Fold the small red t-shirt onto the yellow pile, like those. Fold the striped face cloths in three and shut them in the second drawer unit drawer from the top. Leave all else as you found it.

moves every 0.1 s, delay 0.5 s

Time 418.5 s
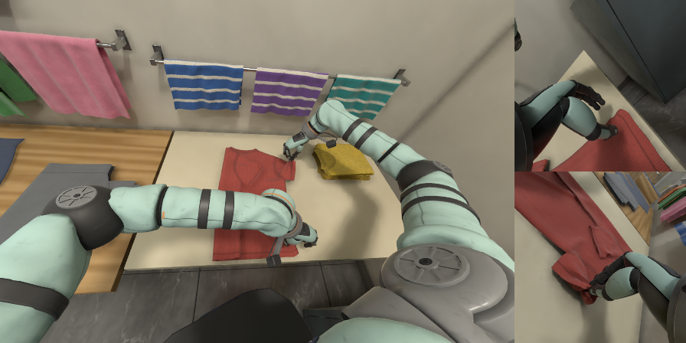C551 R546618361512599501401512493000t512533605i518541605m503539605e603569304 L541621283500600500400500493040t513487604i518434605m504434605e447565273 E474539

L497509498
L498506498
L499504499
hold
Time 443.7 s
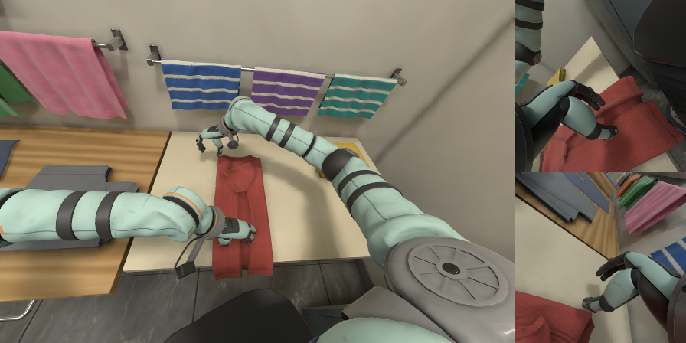C551 R472609354493600500404494526044t513511604i518567605m504568605e565578317 L500615281500600499403500476041t513488604i518434605m503434605e408556264 E474539

B501503449
B500502463
B500501480
hold
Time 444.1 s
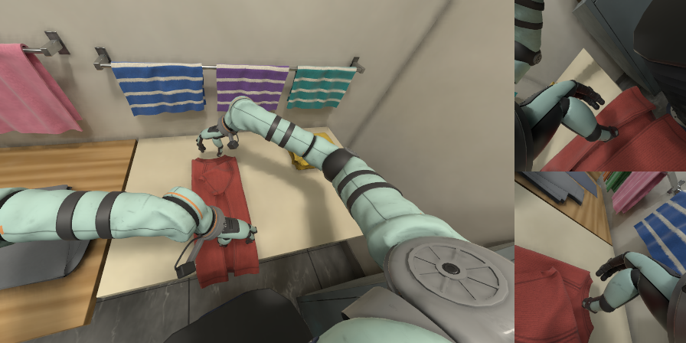C551 R472609354493600500404494526044t513511604i518567605m504568605e566578317 L500615281500600499403500476044t513489604i518433605m503432605e408556264 E474539

hold
hold
hold
hold
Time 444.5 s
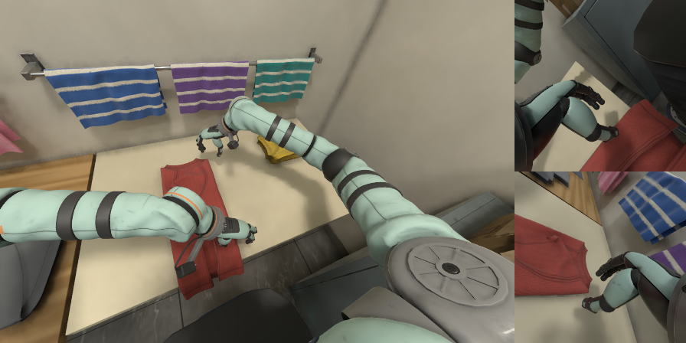C551 R472609354493600500404493526044t513511604i518567605m504568605e563578318 L500615281500600499403500476044t513489604i518433605m503432605e407556262 E474539

E502500
E518499
E547498
E575496
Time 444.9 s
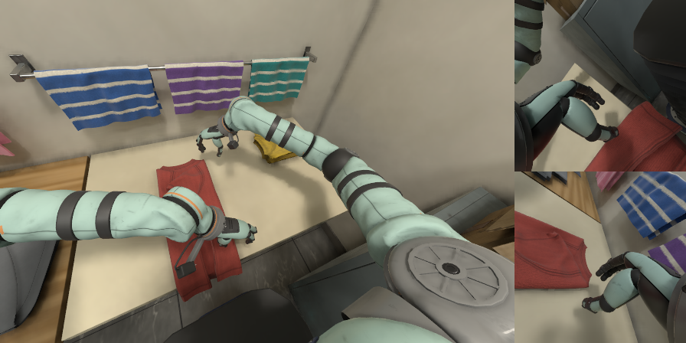C551 R472609354493600500404494526044t513511604i518567605m504568605e563578318 L500615281500600499403500476044t513489604i518433605m503432605e407556262 E474539

E589496
E580496
E553498
hold
hold
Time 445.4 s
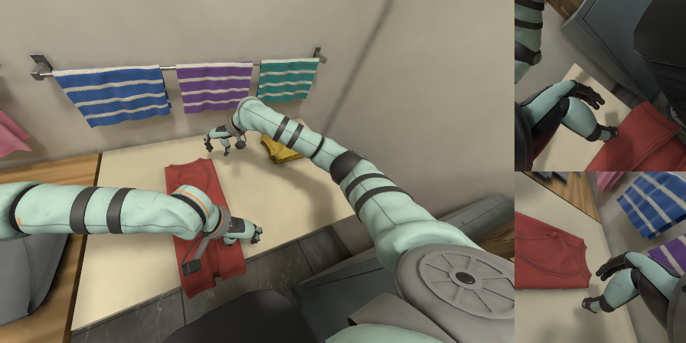C552 R487609356493600501407494537044t513511604i518567605m504568605e573578310 L506615281500600499401500487044t513489604i518433605m503432605e412556272 E481539

hold
hold
hold
hold
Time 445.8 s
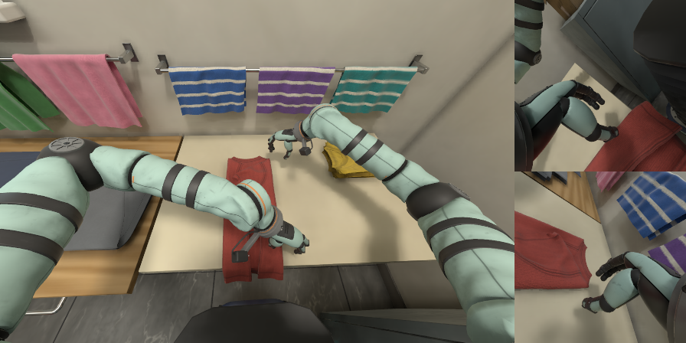C552 R527609354494600503423494563044t513511604i518567605m504568605e595578284 L522615277500600499402500518044t513489604i518433605m503432605e430556297 E499538

R499498499500501500500 L494497503500497500500
R498498500500502500500 L489494508500493500500
R497498501500503499500 L483492514500488500500
R497499502499503499500 L479492518500485500500
R497499502499503500500 L478493521501485500500
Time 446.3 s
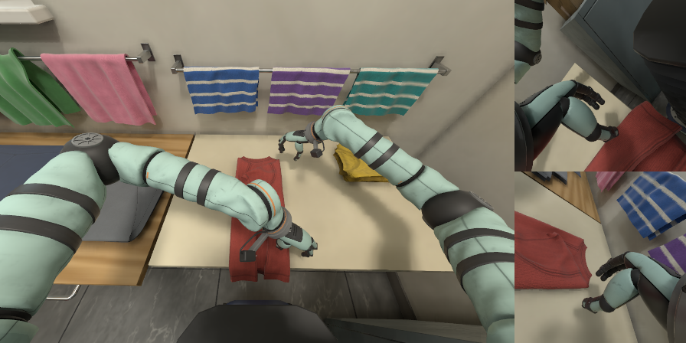C552 R529609354494600503424494565044t513511604i518567605m504568605e596578283 L523615276500600499402500520044t513489604i518433605m503432605e431556298 E500538

R497499502500504500500 L479493523501485500500
R496499502500504499500 L480494524500484500500
R496499502499504499500 L481495524500484500500
R496499502499504499500 L481495526500484500500
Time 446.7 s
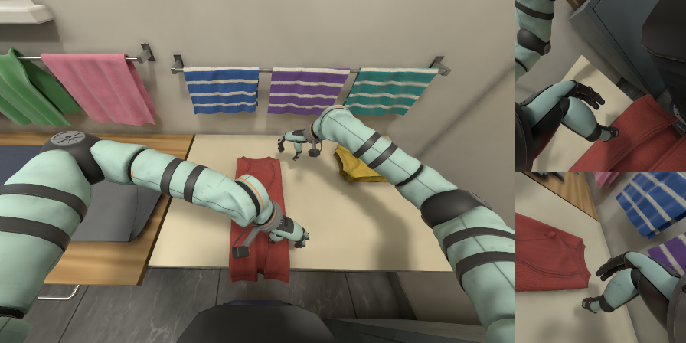C552 R528609355495600502427495568044t513511604i518567605m504568605e595577283 L516612283500600499400500503044t513489604i518433605m503432605e422554297 E500538

R496498502500504499500 L482496527500484501500
R496499503500503500500 L484497528501485501500
R496500503499503500500 L485497529501485500500
R496499502499505499500 L486498530501484500500
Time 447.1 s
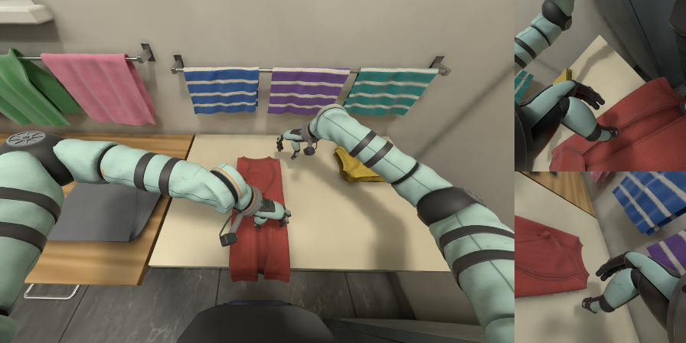C552 R527610356495600501431496572044t513511604i518567605m504568605e593577285 L508610294500600499402500479044t513489604i518433605m503432605e413552293 E500538

R496499502500505499500 L486499531501484500500
R495500503500506499500 L486499535500485500500
R494500504500507499500 L487500537500485500500
R494500503500507500500 L488501538501486500500
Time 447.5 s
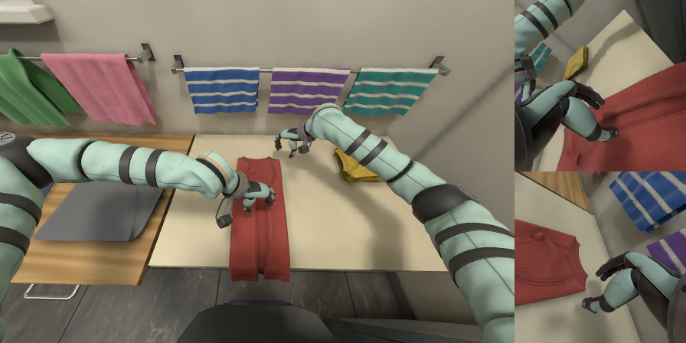C552 R525610358496600500435497576044t513511604i518567605m504568605e591576286 L500609307500600500410500457044t513489604i518433605m503432605e407550291 E500538

R494501502500507500500 L489502539501487500500
R495502503501507499500 L490503539501487500500
R494502503501506499500 L490504539501487501500
R494503503500506499500 L491504539501486501500
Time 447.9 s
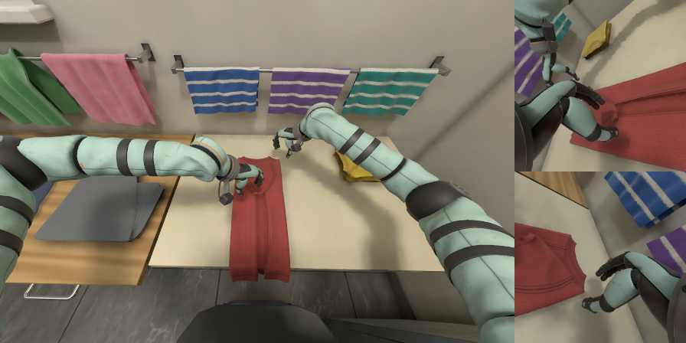C552 R523611360498600500442499581044t513511604i518567605m504568605e588576288 L494609323500600499423500437044t513489604i518433605m503432605e406550290 E500538

R495504504500507499500 L492505539501486500500
R494505504500507499500 L494507538501485500500
R494508504500507499500 L496510535501485500500
R495515503500507499500 L498516530501488500500e524511507
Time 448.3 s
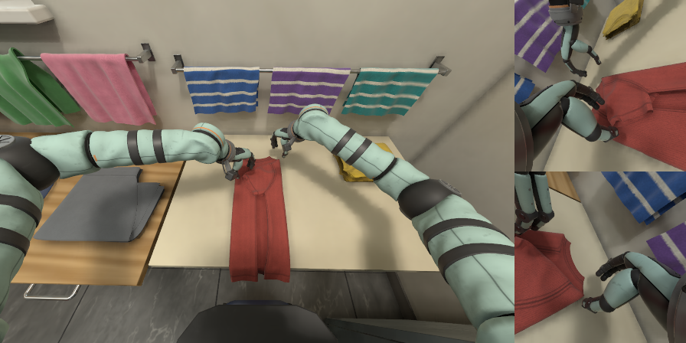C552 R521612361498600500450499586044t513511604i518567605m504568605e586576288 L490611338500600499435500424044t513489604i518433605m503432605e408551291 E500538

R497521503500506500500 L500522524502491500500
R497521502501504500500 L501522516502494500500
R499518501 L501518509
R499509500500501500500 L501510503
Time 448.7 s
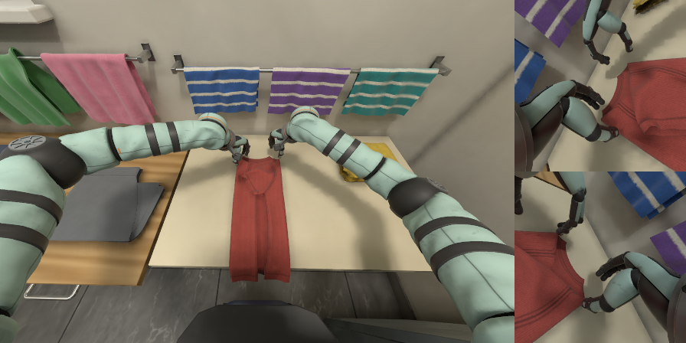C552 R518616364500600500460500592044t513511604i518567605m504568605e580577290 L486615358500600499456499410044t513489604i518433605m503432605e417555294 E500538

R500502499
hold
hold
hold
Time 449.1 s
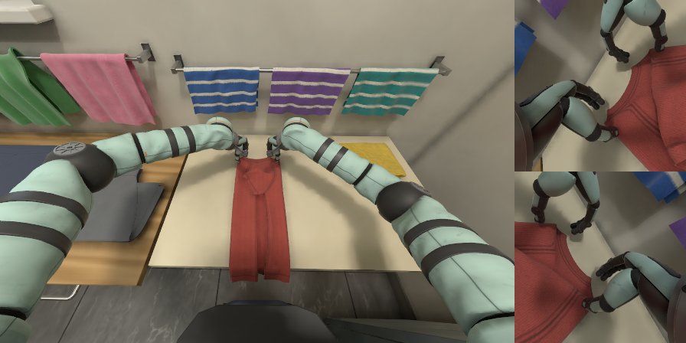C552 R517625365500600500466500594044t513511604i518567605m504568605e576581289 L486625366500600499465500406044t513489604i518433605m503432605e424561296 E500538

hold
hold
R501497499 L501498498
hold
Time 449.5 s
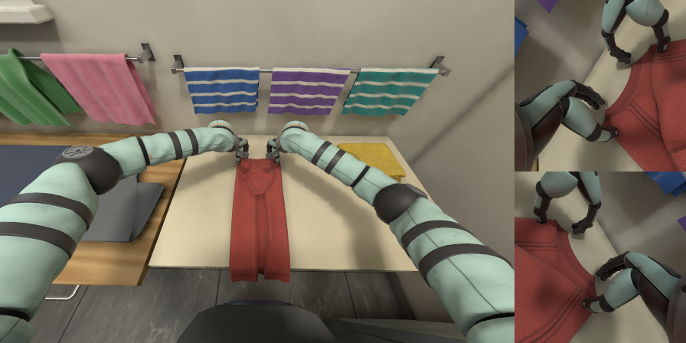C552 R517626365500600500467500594044t513511604i518567605m504568605e576582289 L486626366500600500465500406044t513489604i518433605m503432605e425562296 E500538

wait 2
R500499498 L500499499
R500501498 L500500499
R501502499 L500501499
R500501499 L500501498
R500501499 L500501498
R500502499 L500501499
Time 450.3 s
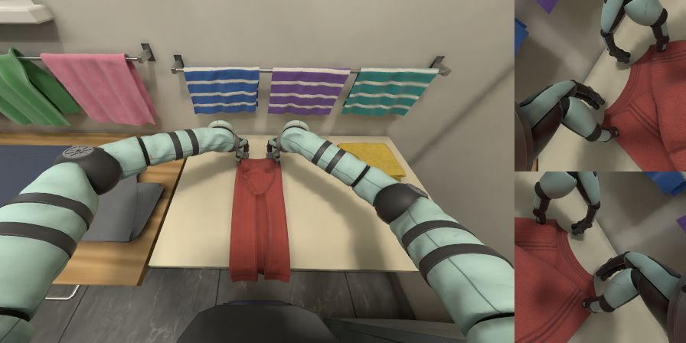C552 R517626365500600500467500594044t513511604i518567605m504568605e576582289 L487626366500600500465500406044t513489604i518433605m503432605e425562296 E500538

R500502498 L500501499
R500502498 L500501498
R500502499 L500501498t500499500
R500503499
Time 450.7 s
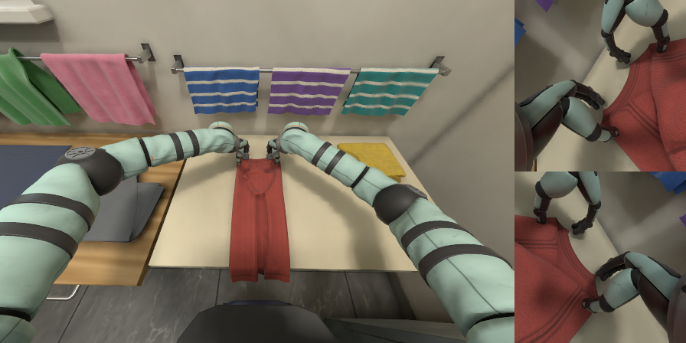C552 R517627365500600500467500594044t513511604i518567605m504568605e576582289 L487627366500600500465500406044t513489604i518433605m503432605e425562296 E500538

hold
R501503499 Lt500500501
L500500500
hold
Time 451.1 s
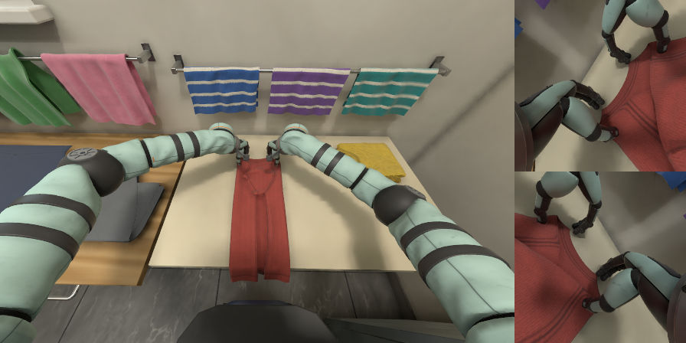C552 R517629366500600500467500594044t512511604i518567605m504568605e576583289 L487628366500600500465500406044t513489604i518433605m503432605e425563296 E500538

R500503499
R500503499500500500500t501505500i500495500m500495500 L499500499498499500500t500496500i500505500m500505500
R501503498499500500500 L499500498496499500500
R502502497498500500500t501505500i500495500m500495500 L499500498496500500500t500495500i500505500m500505500
R502502496i500495500m500495500 L499500498t500495500i500505500m500505500
R502502496t500504500i500494500m499495500 L499500497t500495500i500505500m500505500
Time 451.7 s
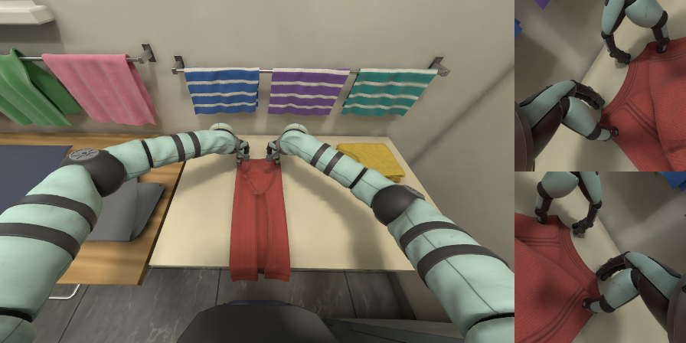C552 R517629366500600499467501594044t512511604i518567605m504568605e575583289 L487628367500600500464500407044t513489605i518433605m503432605e426563297 E500538

R502502496t500504500m499495500 L499500496t500494500i500505500m500505500
R501502496t500504501i500494500m500495500 L498501496t500494500i500505500m500505500
R501502496i500494500m500495500 L498501497t500494500i500505500m500505500
R502502496t501504500i500493499m500495500 L499501497t500494500i500506500m500505500
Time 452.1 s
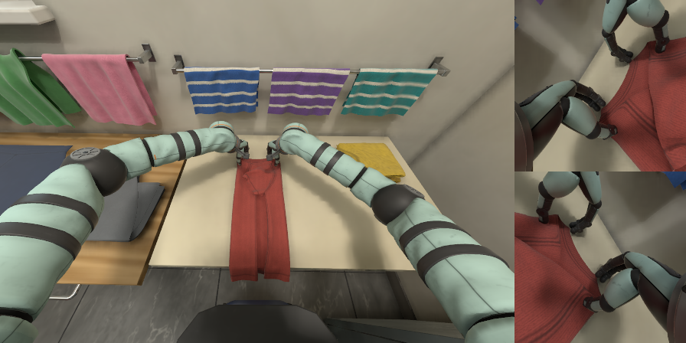C552 R518629365500600497467503594037t512514604i518564606m504563605e575582289 L487628366500600495465495406035t512485605i518438605m503437605e426563297 E500538

R502503497t501505500i500493500m500495500 L499501497t500493500i500506500m500505500
R502502497t501505500i500493500m500495500 L498501497t500492499i500506500m500506500
R502502496i500494500m500494500 L498502496t500492499i500506500m500506500
R502502497t500505500i500492499m500494500 Lt500492499i500507499m500506499
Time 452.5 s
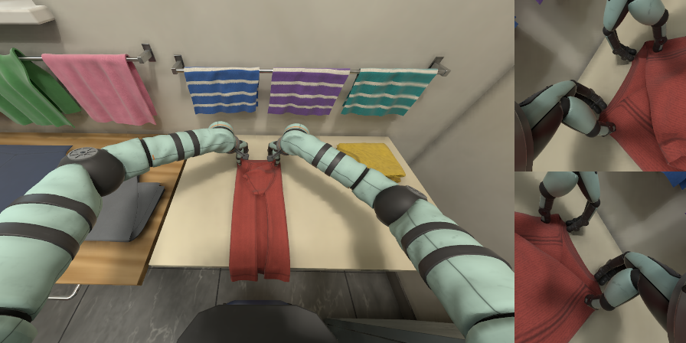C552 R518629364500600497467503594027t512519604i518559606m503556605e576583289 L486629365500600495465495406024t512480605i518444605m503443605e425563296 E500538

R502502497t500505500i500492499m500494499 L499501497t500498499i500507499m500507499
R502502496t500505500i500492499m500494499 L499502496i500507499m500506499
R502502496t500506500i500492499m500494500 L498502497i500506499m500506500
Rt500506500i500492499m500495500 L498501497i499506498m500506499
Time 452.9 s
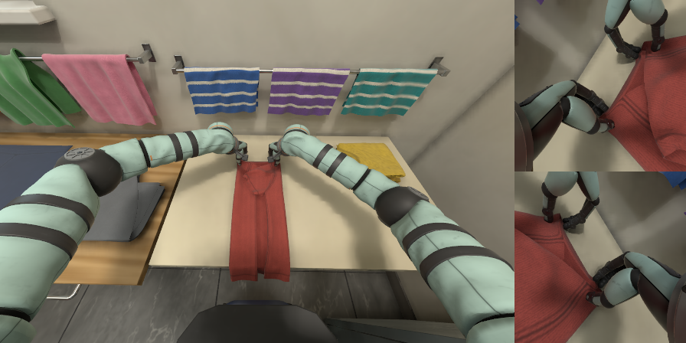C552 R518629363500600497467503594016t513524605i518553606m503551606e578583288 L486628364500600495465495406013t513475605i518450606m503449606e424563296 E500538

Rt500507500i500497499m500494500 Li499506498m501507499
Rt500506498i499493498m501496498 Lt500496499i499503499m501503499
Rt501515495i498488496m501493497 Lt500488497i499508497m501504497
R501502498t502522491i498484493m501491495 L500502498t501481494i498512495m500506496
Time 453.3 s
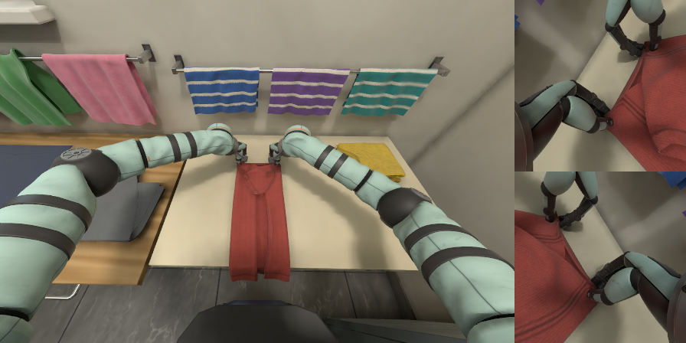C552 R519628362500600497467503594006t513527605i518547606m503544606e579584288 L485629363500600495465496406005t513473604i518456606m503454606e423563296 E500538

Rt502524490i498483492m501490495 Lt501480493i498514494m500507496
Rt502523491
Rm502493496 Lt502480493m501507497
Ri498484493 Li498514494
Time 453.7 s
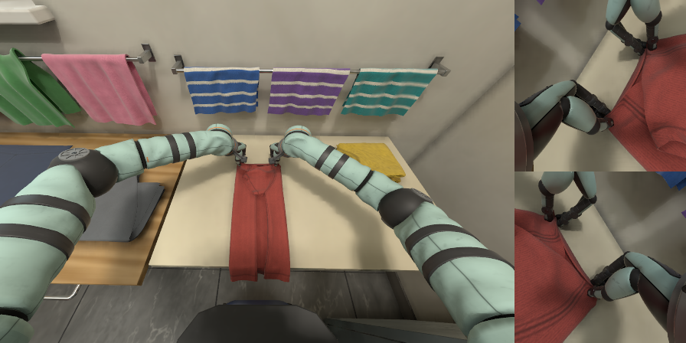C552 R519628361500600497467503594000t513530605i518544606m503541606e579584288 L485629362500600495465496406003t513473604i518458606m504457606e423562296 E500538

Lt501479492m502508496
hold
hold
Li498514493
R502500498 L500500498
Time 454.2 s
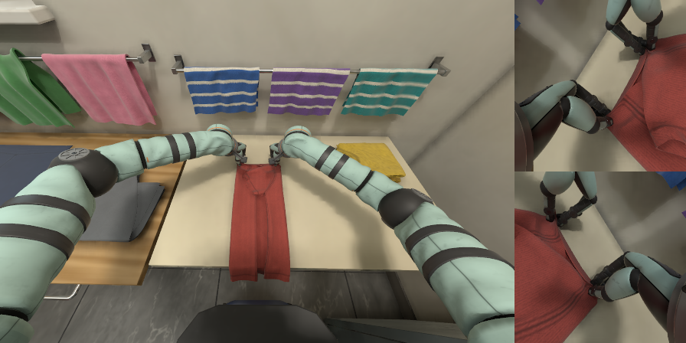C552 R519628361500600497467503594000t513531605i518543606m502538605e579584288 L485629362500600495465496406001t513472604i519459605m503458605e423563296 E500538

R502496496501500500500 L500495495501500500500
R502490493502500500500 L500489492502500500500
R501482489503500500500 L499482488504500500500
R501478486503500500500 L499478486505500500500
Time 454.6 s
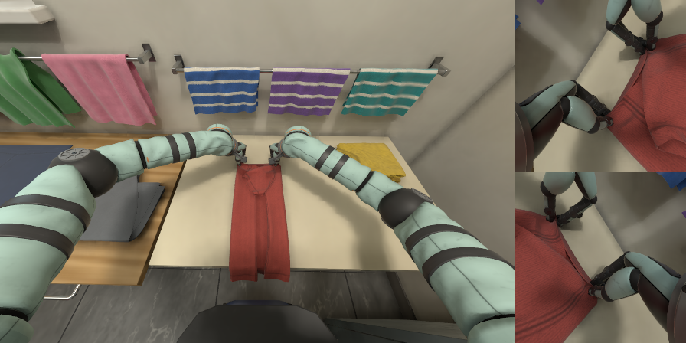C552 R519628361500600497467503594000t513531605i518543606m502538605e579584288 L485629362500600495465496406001t513472604i518459605m506458605e423563296 E500538

R501478485504500500500 L499478485504500500500
R501479486504500500500 L500479486504500500500
R501479487504500499500 L500479487504500500500
R500479486504500499500 L500479486504500500500
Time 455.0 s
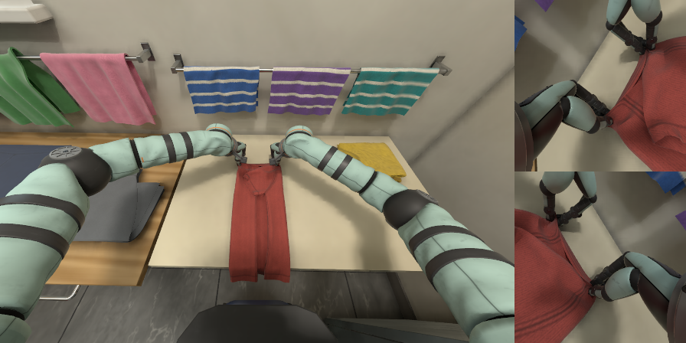C552 R519624358500600500467500594000t513531605i518543606m502537605e582583286 L485624359500600499465499406001t513472604i518458605m506459605e419560294 E500538

R500479486504500500500 L500479485504500500500
R500480485504500500500 L500479485504500500500
R501480484504500500500 L500480484504500501500
R501481483505500500500 L500481483505500501500
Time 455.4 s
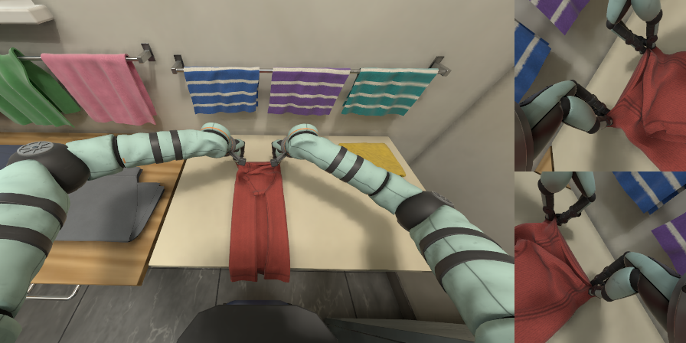C552 R519615353500600506467494594000t513531605i518543606m502537605e587582285 L485615353500600506465505406001t513472604i518458605m506459605e413556293 E500538

R501482482506500500500 L501482482506500500500e493491497
R500483481506500500500 L500483481506500500500
R500484480506500500500 L500484480506500500500
R501484480506500500500 L500485480506500500500
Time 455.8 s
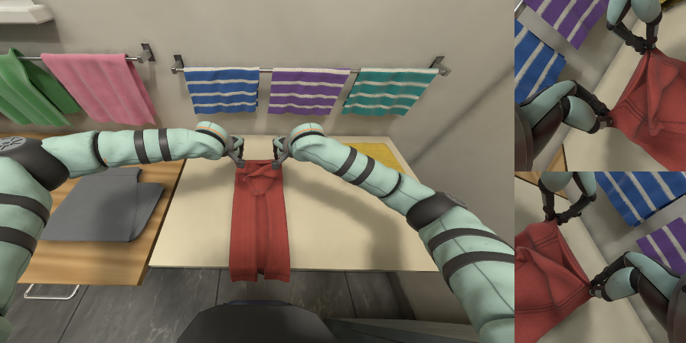C552 R519607347500599513467488594000t513531605i518543606m502537605e591581284 L485607347500599512465512407001t513472604i518458605m506459605e409552291 E500538

R501485479505500499500 L501485479506500500500
R501488481505500499500 L501487481505500500500
R501490485504500500500 L500490485504500500500
R500493490502500500500 L500494489
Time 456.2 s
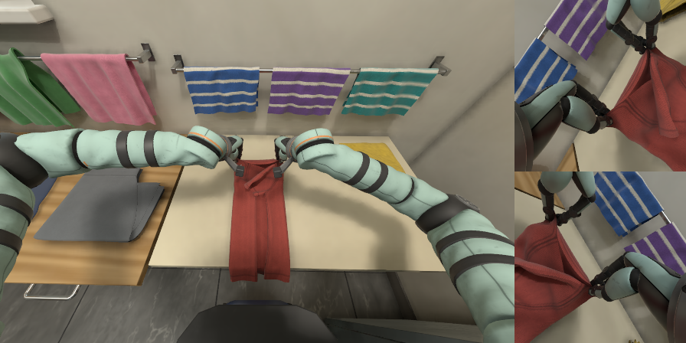C552 R519600340500598522467480592000t513531605i518543606m502537605e594581282 L485600341500598521465520408001t513471604i518458605m506459605e406549290 E500538

R500497495 L500497495
hold
hold
hold
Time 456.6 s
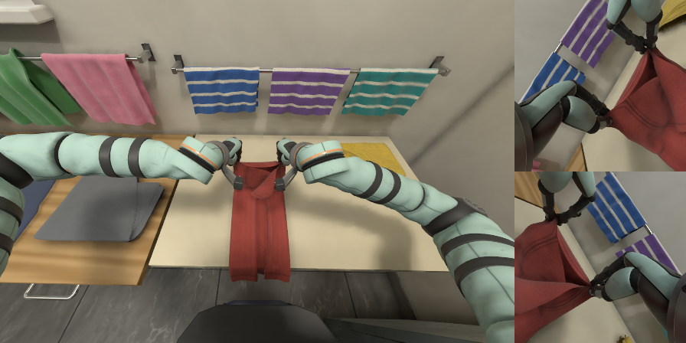C552 R520594332500595531467471590000t513531605i518543606m502537605e597581281 L485594332501595530465528411001t513471604i518458605m506459605e403548289 E500538

hold
hold
hold
R500498500 B499501499
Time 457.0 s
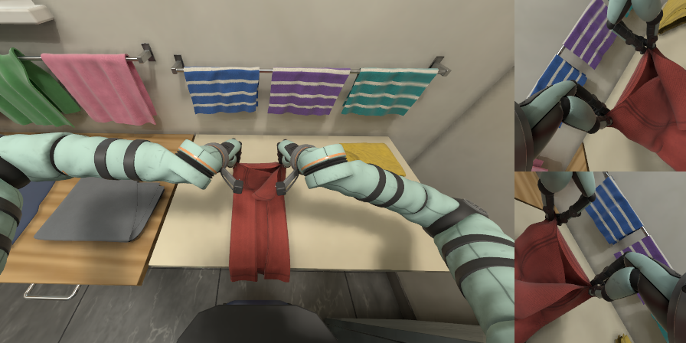C552 R520594331500595531467471590000t513531605i518543606m502537605e597581280 L486593331500595530465528411001t513471604i518458605m506459605e403547289 E500538

R500498501 L500499500 B498502498
R500498501501499500500 L500498501 B498502498
R501498502 L500498502501499500500 B497503497
R501499503500499500500 L501499503 B496504496
R501499504 L501499502500499501500 B495505495
R501498505500499500500 L500498503 B495506495
R501498506 L500498504500499500500 B494507494
